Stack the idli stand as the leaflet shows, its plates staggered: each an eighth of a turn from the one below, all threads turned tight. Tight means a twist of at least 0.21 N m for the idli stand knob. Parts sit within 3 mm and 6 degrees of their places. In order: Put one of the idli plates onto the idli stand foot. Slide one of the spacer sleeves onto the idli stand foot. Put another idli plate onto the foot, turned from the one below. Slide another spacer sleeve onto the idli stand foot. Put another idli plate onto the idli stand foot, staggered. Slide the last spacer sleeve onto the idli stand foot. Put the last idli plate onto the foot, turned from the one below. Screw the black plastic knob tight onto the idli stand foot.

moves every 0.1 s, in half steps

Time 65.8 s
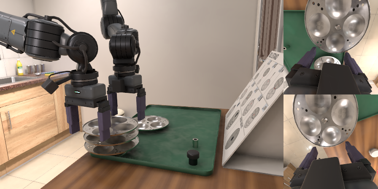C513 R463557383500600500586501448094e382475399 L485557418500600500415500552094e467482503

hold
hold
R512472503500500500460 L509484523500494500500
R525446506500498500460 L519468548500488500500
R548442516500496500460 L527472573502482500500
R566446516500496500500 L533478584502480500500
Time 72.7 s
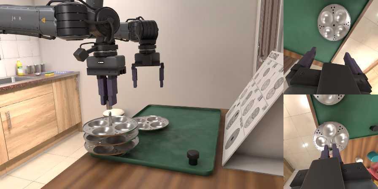C513 R474542401500600500593500464015e389478407 L504543469500600501401500511094e441480530

R500516498
R498514500
hold
R500502500
hold
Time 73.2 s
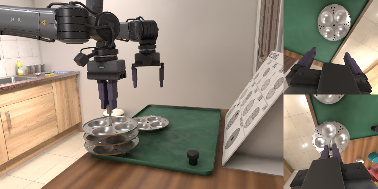C513 R474544400500600500593500464015e389478403 L504543469500600501401500511094e441480530

hold
R500524500
R500546500
R498542500
R500530502500500500517
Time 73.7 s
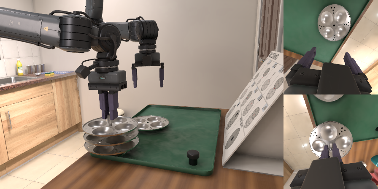C513 R474552400500600500593500464015e390478394 L504543469500600501401500511094e441480530

R500516500
hold
hold
hold
hold
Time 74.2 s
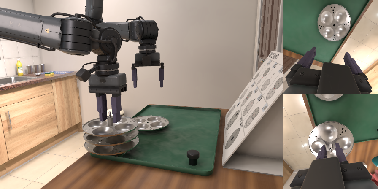C513 R474553400499600500593500464032e391478391 L504543469500600501401500511094e441480530

hold
hold
R503474503500498500540 L500524500
R508450510500498500540 L500552500
R523462530500492500540 L501566502
R544484548500486500534 L500570500
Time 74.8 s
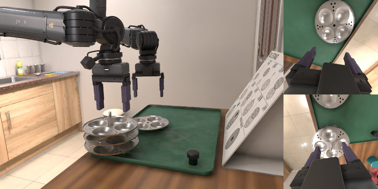C513 R478546405500600500595500468072e392479399 L504555469500600501401500511094e446480533

R556506555500484500500 L500560498
R555524561500484500500 L500544500
R553534560500484500500 L500522502
R552538558502484500500 L500506500
R549544553502486500500
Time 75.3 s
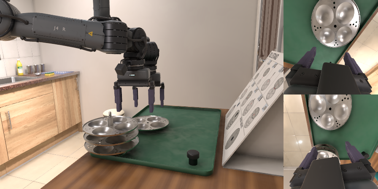C513 R493554422499600500599501483094e411483393 L504563469500600501401500511094e451481535

R540546547500488498500
R529542534500490498500
R519534521
R511518513502498500500
hold
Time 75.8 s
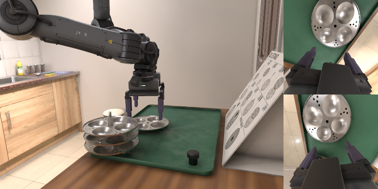C513 R499563429499600500599501489094e424482391 L504563469500600501401500511094e451481535

hold
hold
hold
R499526498 L500526498
R499550496 L500548498
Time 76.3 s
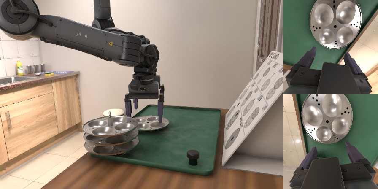C513 R499567428499600500599501489094e425482390 L504567468500600501401500511094e452481535

R501548496 L500548498
R500536500 L500538498
R501520506 L499522496
R501506513 L499506489
R502500515 L498498485
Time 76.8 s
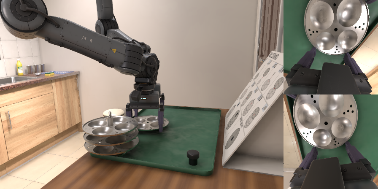C513 R499574429499600500599501489094e430482389 L503574467500600501401500511094e457481534

R501500515 L499498485
hold
hold
R491470504502500500500e472504505 L497470477496502499500
R483440494502504500500 L492438467496506499500
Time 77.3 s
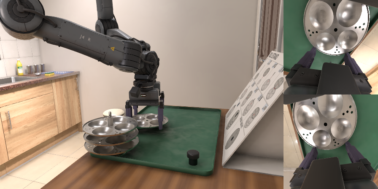C513 R498569428499600498599500487094e428482390 L503569465500600502401499513094e457481533

R477424486504506499500 L488422458496508499500
R474416481504508499500 L487416452496510499500
R471416476504510499500 L486414447494512499500
R467420473504512499500 L485416443494514501500
R464430469504514501500 L482428438496516501500
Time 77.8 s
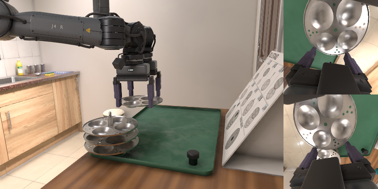C513 R490547419500600499597500475094e409483395 L499548455500600502403500524094e452482529

R463444466504514501500 L479442433496516501500
R462466464502514499500 L477462433494516501500
R462486464502516499500 L477482433494516501500
R464496464504516499500 L477492433496516501500
R465498465504514499500 L479494433496516501500
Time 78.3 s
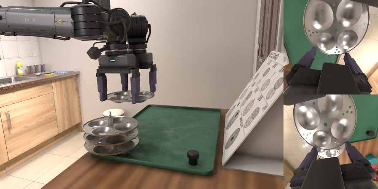C513 R480541405499600499592500460094e395480402 L494542440500600503408499539094e455483519

R463500466502514499500 L477496433494516501500
R463500466502516499500 L476496432494516501500
R464498464504514499500 L476496432496516501500
R465498465504514499500 L476496432496516501500
R465500467502516500500 L476496432494516501500
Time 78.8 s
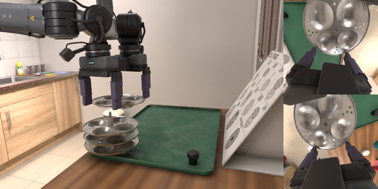C513 R469541393499600499584500446094e385476408 L489542425500600503416499554094e460483509

R467502467502514500500 L475496434494516501500
R474504473502512499500 L477498441496514501500
R480506483502508499500 L480502454496510501500
R491502496502504499500 L487500470
R501500506 L494496484494502501500
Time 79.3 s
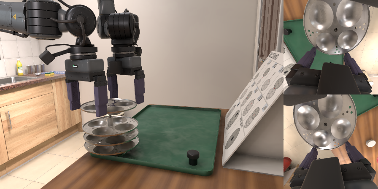C513 R463542386499600499578500438094e381474412 L485543415501600503421499562094e464481500

hold
L495496488
hold
hold
hold
R504508509 L493502488
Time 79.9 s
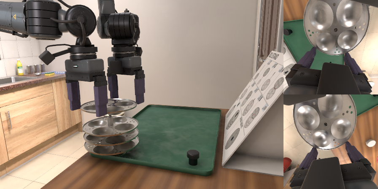C513 R463542386499600498578500438094e381474411 L486543415501600502421499562094e464482500

R502514507504498499500 L493510486
R502514507 L493512486
R504514509 L495510488
R503514511 L494510490
R505514512 L497508489
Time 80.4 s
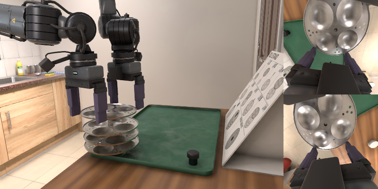C513 R462546385499600499578500437094e380474408 L485547415501600502422499562094e466481500

L497504489
hold
hold
hold
R504506509 L495502488
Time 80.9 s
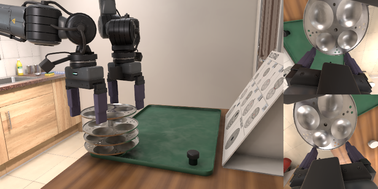C513 R462546385499600499578500437094e380474407 L485547415500600502422499562094e466481500

R504504507 L493502486
L495502486
R507504506 L497502487
R508504508
R508504510 L499502489
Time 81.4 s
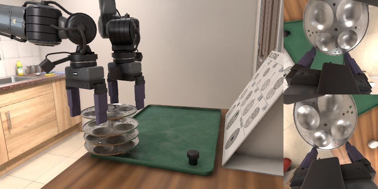C513 R462546385499600499578500438094e381474408 L485547414500600502422499562094e466481499

R507504512 L498500491
R507504514 L498500493
R506504516 L497502495
L495502497
R502504515 L493502496
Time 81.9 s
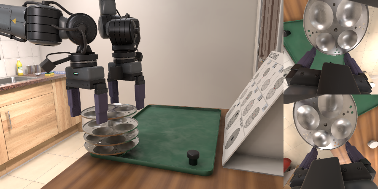C513 R463546385499600499578500438094e380474407 L486547415501600501422500562094e466481500

R501504515 L491502494
L489502493
R499504512 L490502491
R500504510 L490502489
R500504508 L491502487
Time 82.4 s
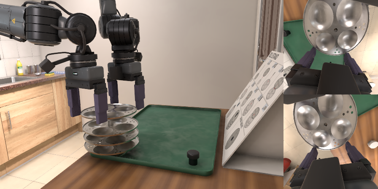C513 R462546385500600499578500438094e380474407 L485547415501600502422500562094e466481500

R501504506
R502504507 L493500486
R502504509 L493502488
R503504511 L494502490
hold
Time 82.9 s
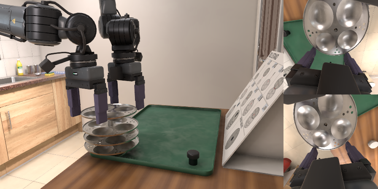C513 R462546385499600499578500438094e380474408 L485547415501600502422500562094e466481500

hold
R502504507 L493502486
R501504504 L492500484
R503504503 L494500482
R507504504 L498500483
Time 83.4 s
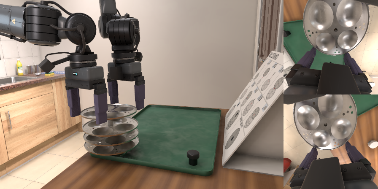C513 R463546385499600499578500438094e381474408 L486547414501600502422499562094e466481499

R510504509 L499500489
R509504515 L499502494
R508502516 L499502498
R507504520 L498502500
R503504519 L494500499
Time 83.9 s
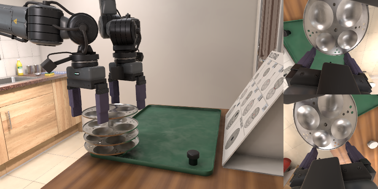C513 R463546385499600499578500438094e381475407 L486547415501600501422500562094e466481500

R500504518 L490500498
R498504516 L488500497
R499500512 L488498491
R498498508 L489496487
R499500506 L489496485
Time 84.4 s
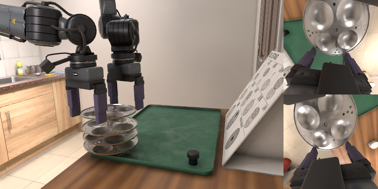C513 R462547386499600499578500438094e379474406 L485548415501600502422500562094e466482501

R501500504 L490496483
R503500503 L492496482
R505500503 L497496481
R507500504 L498496483
R508500508 L499496487
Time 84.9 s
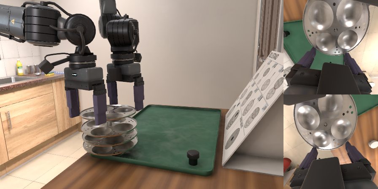C513 R462547385499600499578500438094e380474407 L485548414501600502422499562094e466481499

R507502512 L498496491
R507500514 L498496493
hold
hold
hold
R504512507 L495508486
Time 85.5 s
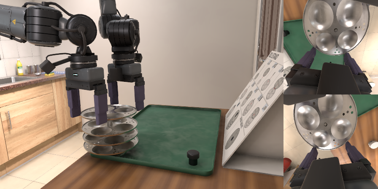C513 R462547386499600499578500438094e380474407 L485548415501600502422499562094e466481500

R504522507 L497518489
R501516502 L499512494
R497506497 L502500499
R491502494 L507498504
R490500489 L510500509
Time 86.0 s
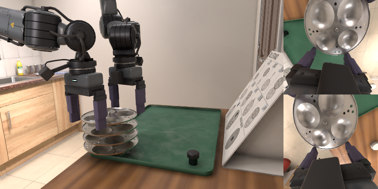C513 R461550385500600500579500438094e380474405 L486550415501600500421500562094e467481501

R494500492
hold
L500500500
R500500500
hold
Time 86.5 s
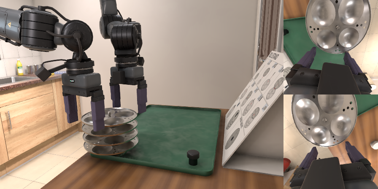C513 R461550384500600500579501438094e380474406 L487550416500600500421500562094e467482502

hold
hold
hold
hold
hold
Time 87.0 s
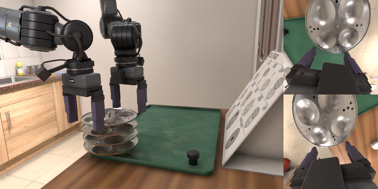C513 R461550384500600500579501438094e380474406 L487550416500600500421500562094e467482502

hold
R513470499500498500460 L500488516500490500500
R527442498500496500460 L498476534500480500500
R558450500500494500460 L498480549500472500500
R586470494500490500500 L497488553500468500500
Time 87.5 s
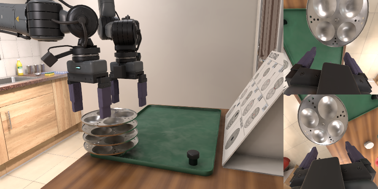C513 R467542384500600501580500440094e388476416 L486547423500600500414500550094e463483508

R603482490500488500500 L497492553500468500500
R605492493500488500465 L497494555502466500500
R603502492498486500500 L497496555502466500500
R603506490498486500500 L497494553500468500500
R601510492500488500500 L497494555500468500500
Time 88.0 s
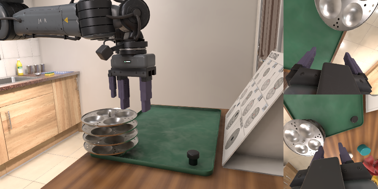C513 R496540381499600500587500451050e414483406 L485545438500600500402500520094e456483522

R600518494500488500500 L497496555500466500500
R594534494500488498500 L497496553500468500500
R586550492500488498500 L496494549500470500500
R573564495500490500500 L496496540500476500500
R565572495500492498500 L499498531500482500500
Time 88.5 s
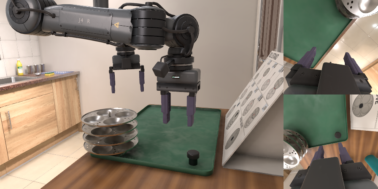C513 R521552380499600500592501461050e437480389 L484543452500600500400500491094e450480535

R547566495500494498500 L500498516502490500500
R528552497 L499498504
R513530499
hold
hold
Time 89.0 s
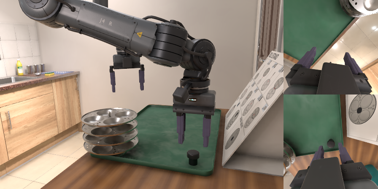C513 R529563379499600500593501464050e447476384 L484543454500600501401500487094e449480536

hold
hold
R498526500
R496548499
R498546500
